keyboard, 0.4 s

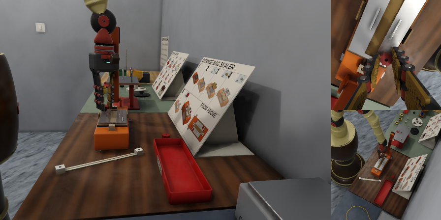R -207 218 797, 0 100 0, -76 0 -65, 23. Base. Camera 312, 1 28 96, 100 -5 0

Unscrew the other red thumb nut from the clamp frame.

> a1 r3 q45 x6
